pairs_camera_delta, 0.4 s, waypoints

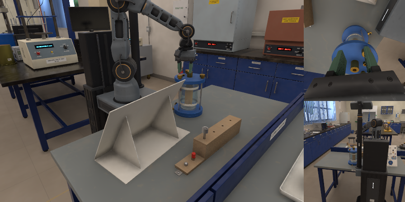R 171 -159 972, 3 93 37, -94 -10 33, 44. Base. Camera 1334, -3 -92 -39

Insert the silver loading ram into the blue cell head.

position x=+65 y=+50 z=-123 rotation rx=-7.2 ry=-19.7 rz=-9.4 | base forward=+0 left=+0 turn_left=+0.0
